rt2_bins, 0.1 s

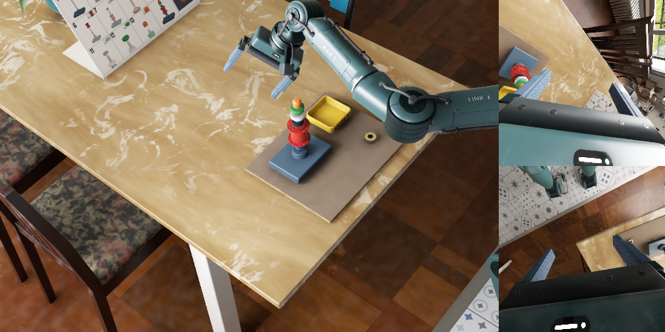R 286 40 364, 0 0 -100, 0 100 0, 110. L 570 592 381, 36 45 -82, 63 52 57, 110. Camera -449 1240 1573, 54 -32 -78, -60 -79 -9

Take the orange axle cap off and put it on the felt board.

0 128 128 128 128 128 128 0 129 123 122 112 125 151 0
